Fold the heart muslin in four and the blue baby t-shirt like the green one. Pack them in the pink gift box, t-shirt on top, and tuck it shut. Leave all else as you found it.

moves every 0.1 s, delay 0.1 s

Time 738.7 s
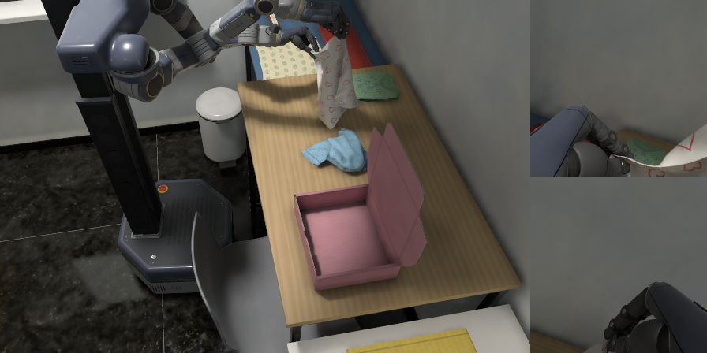C551 R550692539555584497584445495000t513541625i524548625m506551625r490543556l478542551e445716555 L537734578571565474441535427000t514457625i524453625m507451626r489457556l478458551e441757618

R490506494500494499500 L490482513514507502500
R489506495500494500500 L491481512514507502500
R489506495500494500500 L491481512514507502500e507488518
R490507495500494499500 L491481511514507502500e508487519
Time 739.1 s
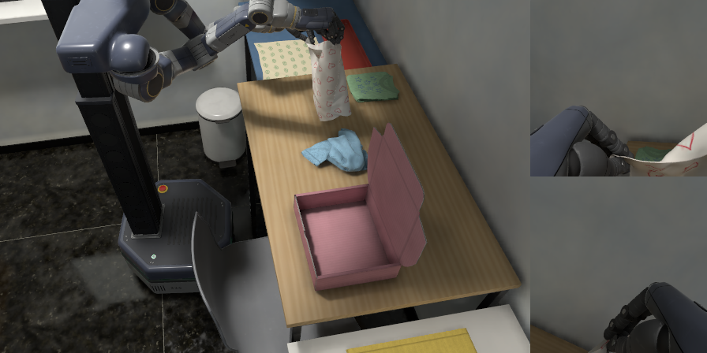C551 R546695537555583502583445503000t513541625i524548625m506551625r490543556l478542551e444719555 L533727585566573481433546442000t514457625i524453625m507451626r489457556l478458551e442754624

R490507496501495499500 L491481510513507502500e508486519
R489507497501495500500 L491481510513507502500
R489507497500494500500 L491481509513507501500
R490507497500494500500 L492482508512506501500
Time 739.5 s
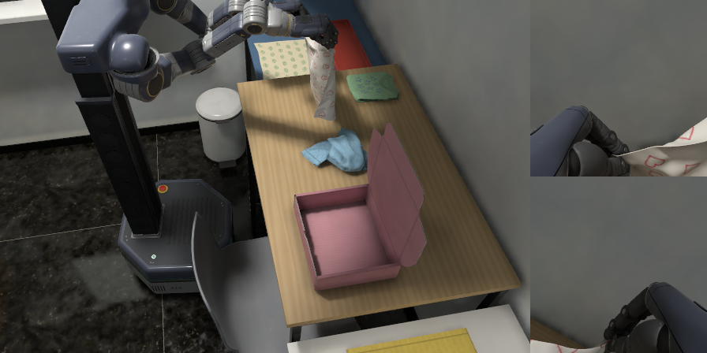C551 R542698536556583507582444509000t513541625i524548625m506551625r490543556l478542551e442722554 L529719590562578489426554460000t514457625i524453625m507450626r489457556l478458551e445748632

R491507498500495499500 L493483507511506502500
R491507499500496499500 L493484506510506502500
R491506499500496500500e496504500 L493484505510505501500
R492505499500496500500e497503500 L493485505509505501500
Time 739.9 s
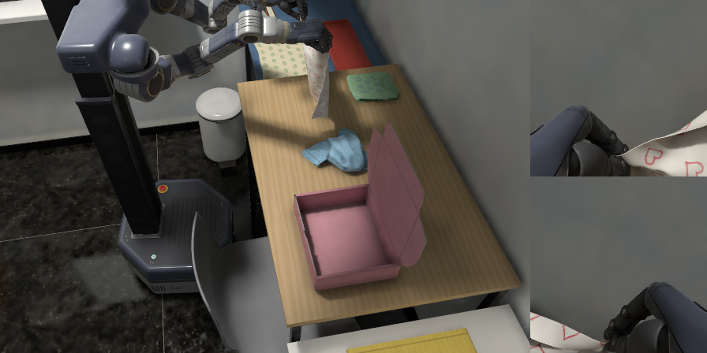C551 R538701535556582511581443516000t513541625i523548625m506551625r490543556l478542551e441726553 L526712594559581497421557477000t514457625i524453625m507450626r489457556l478458551e448741638

R492505499500496500500e498504499 L494486504508504501500
R493505499500497500500e497506499 L495488503507504501500
R494504500500497500500e498505499 L496490501507503501500
R496503500e499503499 L497493500505502501500
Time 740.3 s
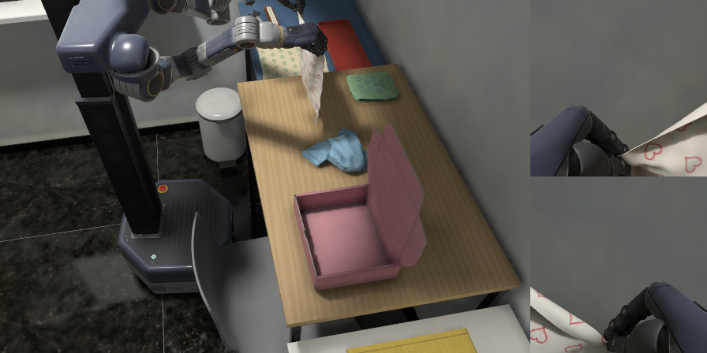C551 R535704536556582514580443520000t513541625i523548625m506551625r490543556l478542551e439728552 L524707596558582503419558489000t514457625i524453625m507450626r489457556l478458551e450735643

Re500502499
hold
hold
hold
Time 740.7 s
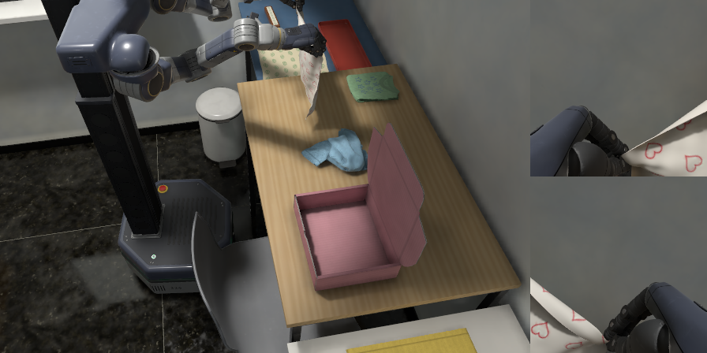C551 R534705536555582515579443521000t513541625i523548625m506551625r490543556l478542551e439729552 L523705597557582506418557493000t514457625i524453625m507450626r489457556l478458551e452733644

hold
hold
hold
R499499498500500499500
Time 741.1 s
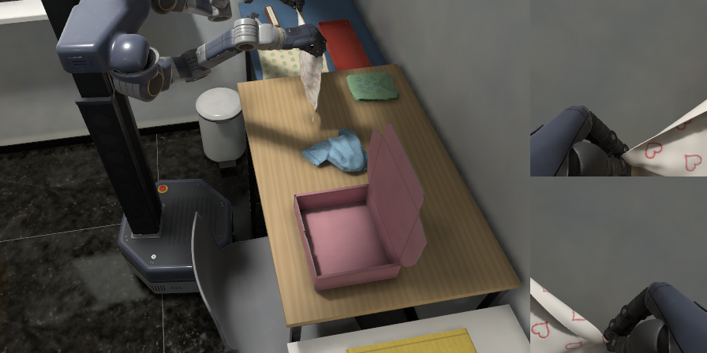C551 R534705536555582515579443521000t513541625i523548625m506551625r490543556l478542551e439728552 L523705597557582506418557493000t514457625i524453625m507450626r489457556l478458551e451733644

hold
hold
hold
L500499499
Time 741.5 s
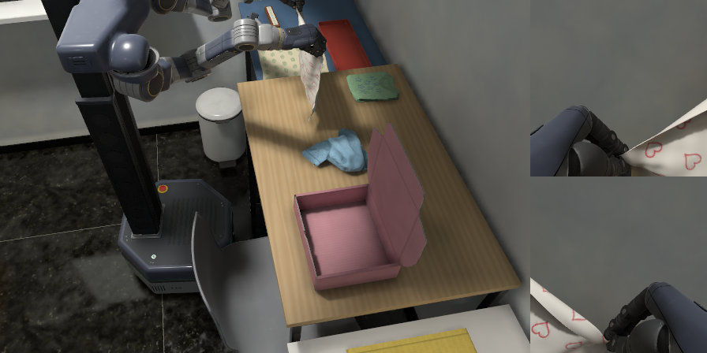C551 R534705536556582515579442521000t513541625i523548625m506551625r490543556l478542551e439729552 L523705597557582506418557493000t514457625i524453625m507450626r489457556l478458551e451733644

R501500497 L502499497500501500500 B498500502
R503500494500501500500 L505499494 B495500505
R505499492 L508498492500502499500 B493499508
R506498490500502500500 L510498491500502499500e506496499 B491499510
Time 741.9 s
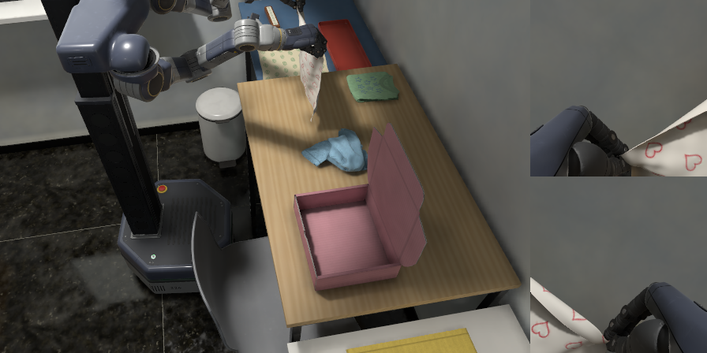C551 R535705536555582515579443521000t513541625i523548625m506551625r490543556l478542551e439729552 L524705597556582505418557493000t514456625i524453625m507450626r489457556l478458551e451733644

R508499488501503500500 L514499489500503500500 B488499512
R510499486501503500500 L517499487500503500500 B487499514
R511499486500503500500e511494498 L517499487500503499500 B486498515
R513500485500503499500e511494497 L518499486500503499500 B485498516
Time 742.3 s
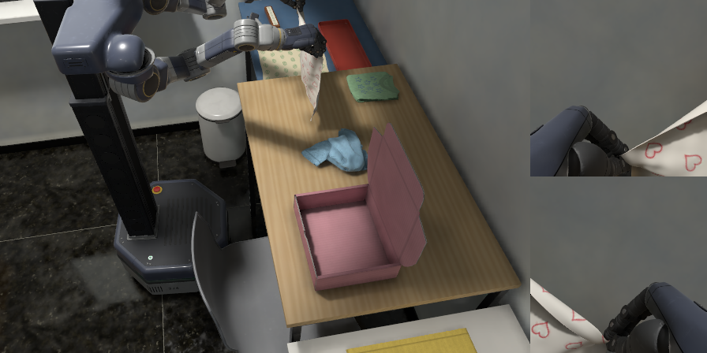C551 R534705536555582515579443521000t513541625i523548625m506551625r490543556l478542551e438727552 L524705597557582505418557493000t514456625i524453625m507450626r489457556l478458551e446731644

R513500484500503499500 L519499485501503500500 B485498516
R511499484500503500500 L518499485501504500500 B486499516
R511499485500503500500 L518499486500504500500 B486499515
R511499487500503500500 L517499488500503499500 B487499514
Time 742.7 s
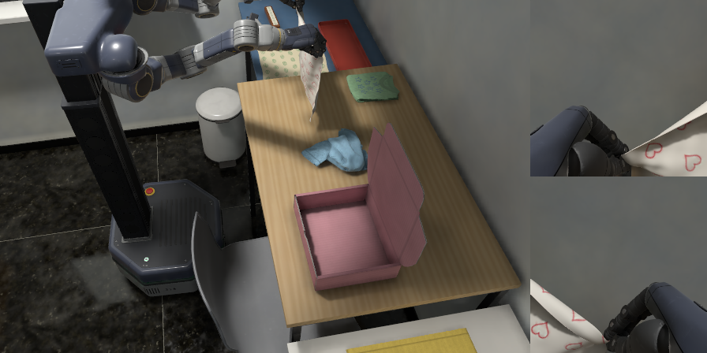C551 R534705536555582515579443521000t513541625i523548625m506551625r490543556l478542551e436725552 L523705596557582506418557493000t514456625i524453625m507450626r489457556l478458551e439728642

R509499489500503500500 L514499490500502499500 B488499513
R507499490 L512499490500502500500 B490499511
R506500492500501499500 L509499492500502500500 B492499508
R504500494500501499500 L506499494 B495499505
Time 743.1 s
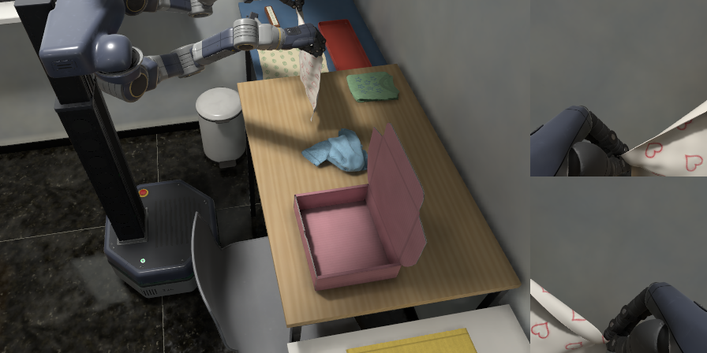C551 R534705536555582515579443522000t513541625i523548625m506551625r490543556l478542551e434724552 L523705597557582505418557493000t514456625i524453625m507450626r489457556l478458551e434727641

R502500496500501500500 L503500497 B497500503
hold
hold
R499499499
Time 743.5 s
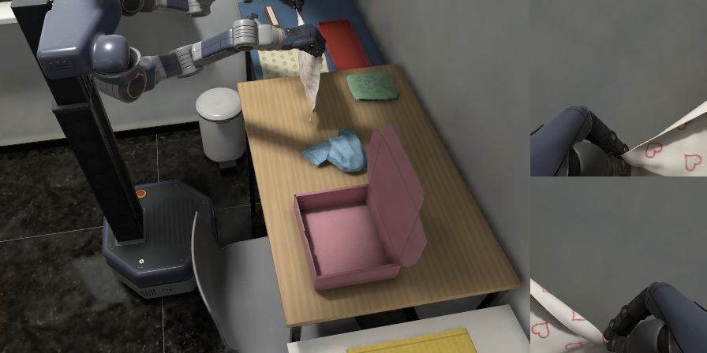C551 R534705536555582515579442521000t513541625i523548625m506551625r490543556l478542551e434724551 L523705597557582505418557492000t514456625i524453625m507450626r489457556l478458551e433726640

hold
hold
hold
hold
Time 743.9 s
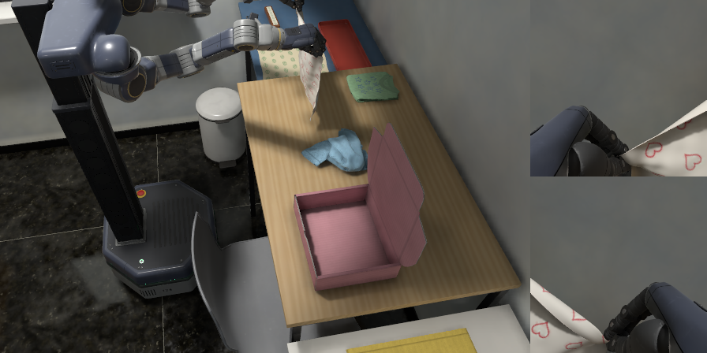C551 R534705536556582515579442521000t513541625i523548625m506551625r490543556l478542551e434724551 L523705597557582505418557492000t514456625i524453625m507450626r489457556l478458551e433726640

hold
hold
hold
hold
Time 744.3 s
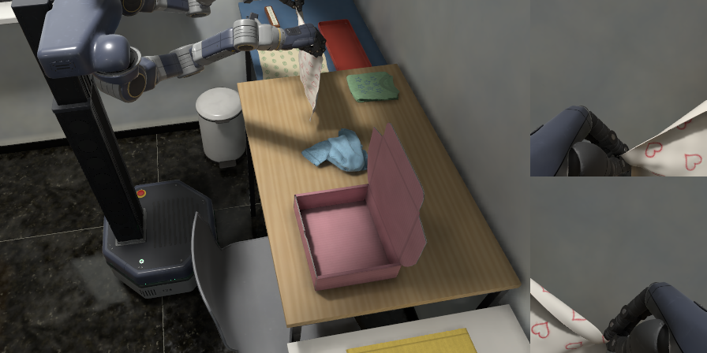C551 R534705536556582515579442521000t513541625i523548625m506551625r490543556l478542551e434724551 L523705597557582505418557492000t514456625i524453625m507450626r489457556l478458551e433726640

hold
R491500498 L491500498
R482501496 L482500496
R474501495500499500500 L474501495500501500500
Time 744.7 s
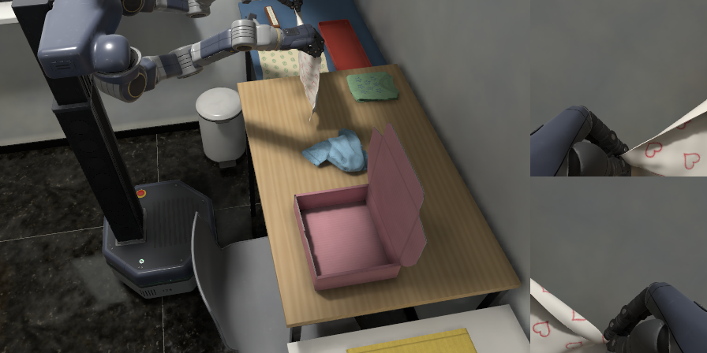C551 R532705536556582515579442521000t513541625i523548625m506551625r490543556l478542551e433725552 L521705596557582505418557492000t514456625i524453625m507450626r489457556l478458551e432727640

R469502494 L469501494
R467502494500499500500e485507503 L467502494500502500500e489507504
R468502494e484506503 L468502494e490506505
R468502494500499501500e485507501 L468502494e491506503
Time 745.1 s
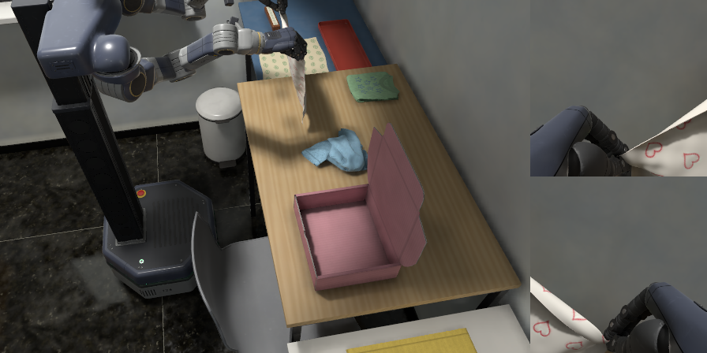C551 R519706533556581516578442522000t513542625i523548625m506551625r490543556l478542551e427729552 L508706594558582504419558494000t514456625i524453625m507450626r489457556l478458551e428731641

R468503494500498501500e486507500 L468502494501501501500e492506502
R468503494e486507500 L468502494e493506502
R468503493500499500500e485507500 L468502494500501500500e493506502
R468502494500499500500 L468502494500501500500e494505502
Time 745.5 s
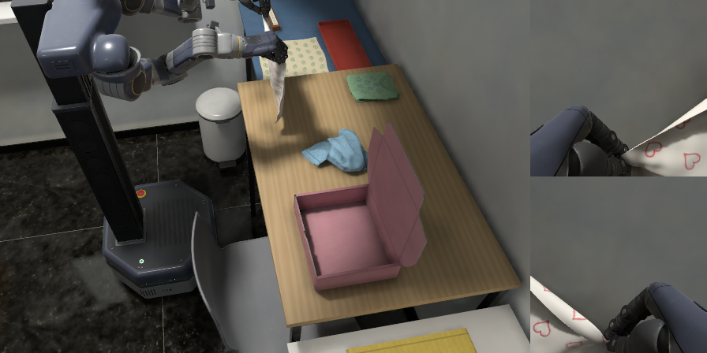C551 R505707531555582517578442524000t513542625i523548625m506551625r490543556l478542551e419732552 L494707592557582504418557495000t514456625i524453625m507450626r489457556l478458551e424734642

R468502494 L468502494e496503501
R468502494500499501500 L468502494500501501500e497503500
R469502494500498501500 L470502494500502500500e496502499
R476502495 L477501495
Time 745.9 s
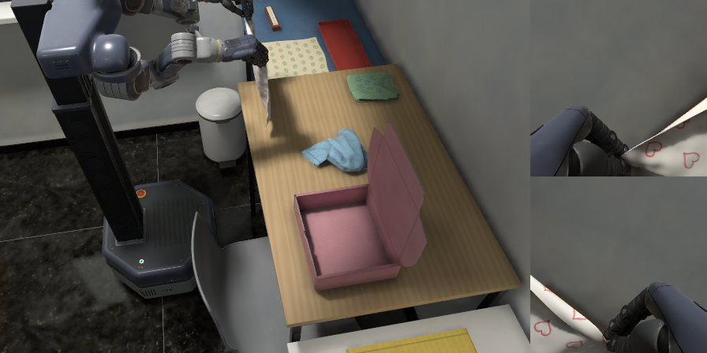C551 R492708528555582518578442525000t513542625i523548625m506551625r490543556l478542551e412735552 L480708589558582502418558496000t514456625i524453625m507450626r489457556l478458551e422735643

R485501497 L485500496
R493500498 L493500498
L498500499501500501500
hold
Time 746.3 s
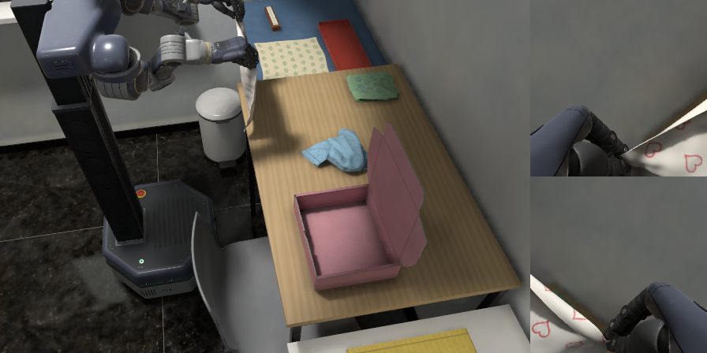C551 R486709527554582518578443526000t513542625i523548625m506551625r490543556l478542551e409737551 L475709588558582502418558497000t514456625i524453625m507450626r489457556l478458551e421736642

hold
hold
hold
hold
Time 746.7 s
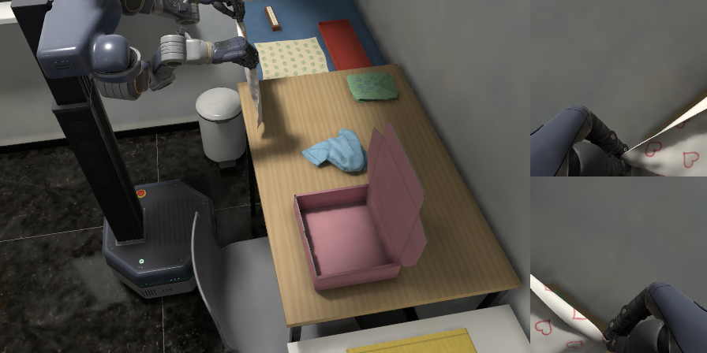C551 R486709527554582518578443526000t513542625i523548625m506551625r490543556l478542551e409736552 L475709588557582503418557497000t514456625i524453625m507450626r489457556l478458551e422736642

hold
R500501499 L500500499
R504506500500501501500 L504506499500499501500
R508513500499502502500 L508512500500498502500
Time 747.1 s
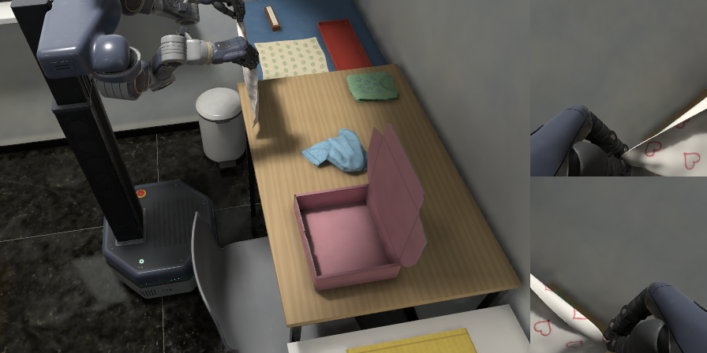C551 R487709528554582518578443525000t513542625i523548625m506551625r490543556l478542551e409736551 L476709588557582503418557497000t514456625i524453625m507450626r489457556l478458551e422736642

R513518501499503503500 L513518501500498503500
R518521502499503503500 L518521501500498504500
R521521503499502504500 L521521502500498504500
R523520503499501505500e504502498 L523520502500498505500e494504500
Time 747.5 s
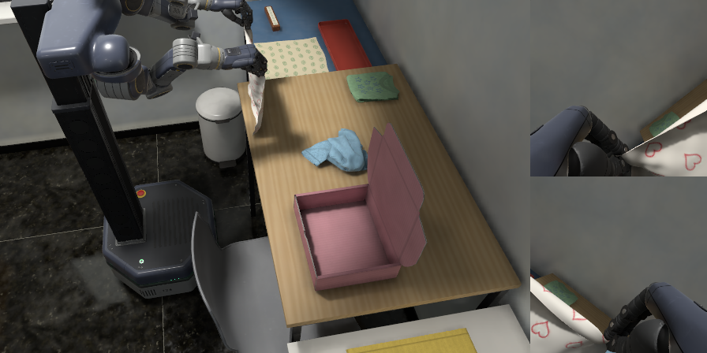C551 R493718529551585514582447523000t513542625i523548625m506551625r490543556l478542551e406742548 L482717589552585504415553494000t514456625i524453625m507450626r489457556l478458551e418740641

R524519503499501505500e508498501 L524518503500499505500e497501501
R524517504499500504500 L524517503500500505500e499501500
R524517503499500505500 L524517503499500505500e501501499
R524517503499500505500 L524517502499500505500
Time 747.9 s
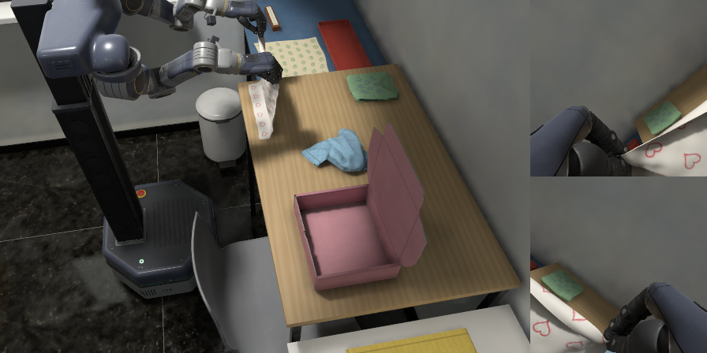C551 R504726531544589512586454524000t513542625i523548625m506551625r490543556l478542551e410742547 L493726591545589505411546492000t514456625i524453625m507450627r489457556l478458551e416742641

R524517503499500505500 L524517503500500505500
R524518503499500505500 L524518503500500505500
R524518503498500505500 L523518503500500505500
R523519503498500505500 L523518503500500505500
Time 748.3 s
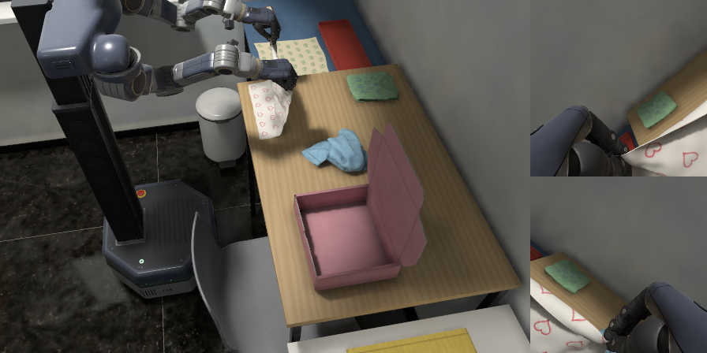C551 R515734533536593510589462524000t513542625i524548625m506551625r490543556l478542551e417740547 L504735593538593504408538492000t514456625i524453625m507450627r489457556l478458551e418741640

R522519503499500505500e515494500 L523519503499500506500e509495499
R522519502499500505500e516493501 L523519502499500506500e510494499
R523520503499500505500 L522519503500500505500e510494497
R522521503498500506500 L522520503500500505500
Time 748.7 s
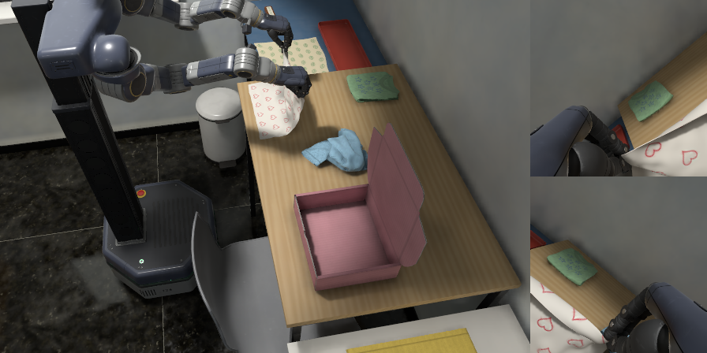C551 R525743534529595508592470525000t513542625i524548625m506551625r490543556l478542551e423738547 L514743595529596503405529491000t514456625i524453625m507450627r489457556l478458551e422739639

R521520503498500506500 L521521503500500506500
R521521502499500506500 L521521502499500506500
R521522502499501506500 L520522502499500506500
R520522503498501506500 L520522502500500507500
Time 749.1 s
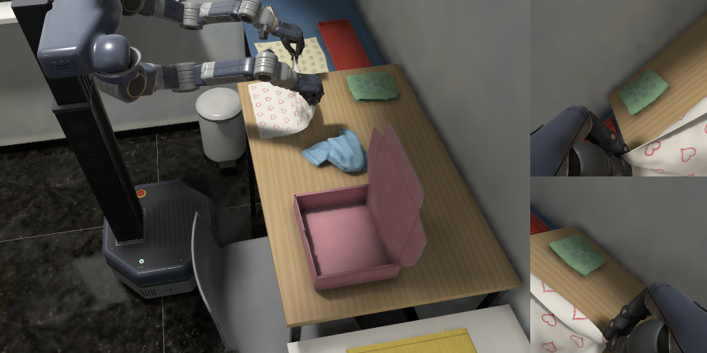C551 R534753536519598506595480526000t513542625i524548625m506551625r490543556l478542551e431735546 L524753597520598502403520491000t514456625i524453625m507450627r489457556l478458551e427737636

R520522503498500505500 L520522503500500506500
R520522502499500506500 L520522503500500506500
R520521503499500506500 L521521502500500506500t507457474
R521521503499500505500e523488491 L521521502499500506500
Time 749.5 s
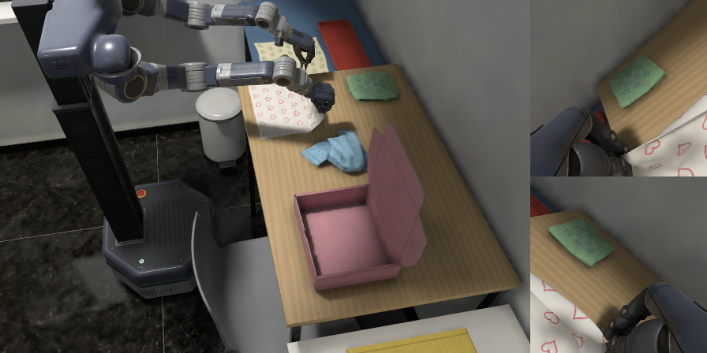C551 R543763538509600503596490526000t513542625i524548625m506551626r490543556l478542551e439733543 L533763598510599502401510491000t514455625i524452625m507450627r489457556l478458551e433735633

R522521503499500505500 L521521503499500505500
R521519503499500505500 L520519503500500505500
R515514502499500503500 L515514502500500504500
R508509501499500502500 L509508501
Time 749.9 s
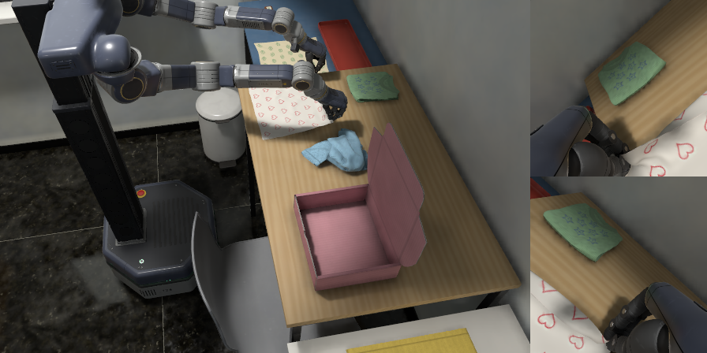C551 R553773539501600501597499526000t513542625i524548625m506551626r490543556l478542551e449728538 L542773600501600500400501491000t514455625i525452625m507450627r489457556l478458551e440730626

R503503500 L503503500500500500500
L499500500
hold
hold
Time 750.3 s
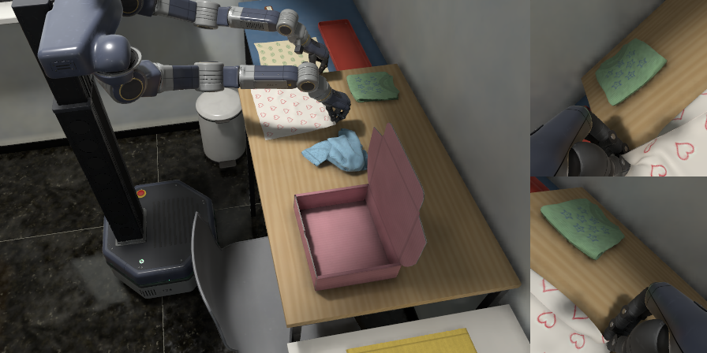C551 R554774540500600500597500526000t513542625i524548625m506551626r490543556l478542551e452727536 L543774600500600500400500491000t514455625i525452625m507450627r489457556l478458551e442729624

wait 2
R499502499501500499500 L499502499500500499500
R500505499501500498500 L500505499500500498500e501499500
R500506500501500498500 L500506500500500498500
R500505500500500498500 L500505500500500498500
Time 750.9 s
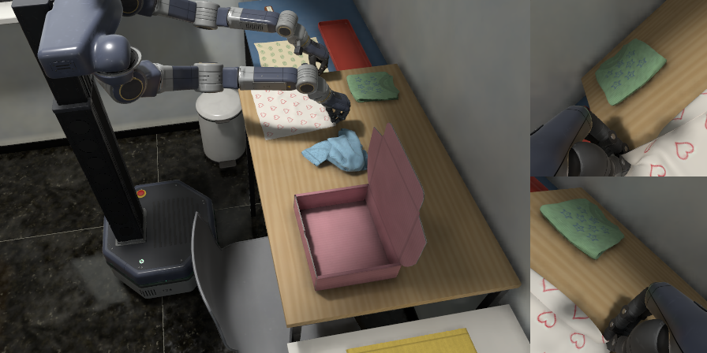C551 R555776540502600501596498526000t513542625i524548625m506551626r490543556l478542551e452728535 L544776600502600500400502491000t514455625i525452625m507450627r489457556l478458551e442729624

R499503500 L499504500
hold
hold
hold
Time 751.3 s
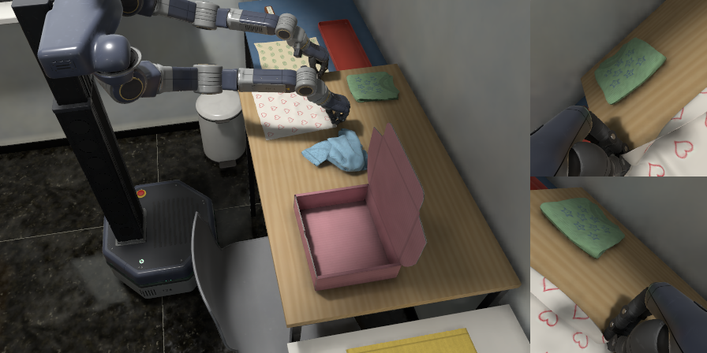C551 R555777540503600501596497526000t513542625i524548625m506551626r490543556l478542551e451729535 L544777600503600500400503491000t514455625i525452625m507450627r489457556l478458551e441730625

hold
hold
hold
R499500500
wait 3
R500499499501500499500t507538478i495484492m498483489r500500501l500500501 L501499500500500499500t506463479i493518491m497520487r500500501
R502499500t504517491i499500498m499498495r500499504l501498502 L503499500t503485492i499499499m499504494r500501504l501502502
R503500500500500498500t502489499i501516501m500515499r500498508l500499504 L503499500501500498500t501513499i500484500m501482500r501502508l501502506
R503499500500500498500t502478500i501523500m500520500r500499505l500498505 L503499500t501524500i500477500m500481499r500501505l501502507
